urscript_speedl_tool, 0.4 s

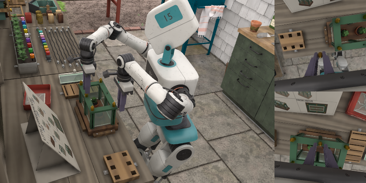R -168 875 1209, 0 100 0, -40 0 92, 26. L 18 862 1069, 0 100 0, -40 0 92, 17. Base. Camera 1079, 7 58 81, 99 -11 0

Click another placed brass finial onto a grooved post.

speedl(in_tool([0.000, 0.000, 0.002, 0.00, 0.00, 0.00]), a=5) # right
rq_move(255) # right
speedl(in_tool([0.000, 0.000, 0.000, 0.00, 0.00, 0.00]), a=5) # left
rq_move(255) # left
set_base([0.000, 0.000, 0.000])
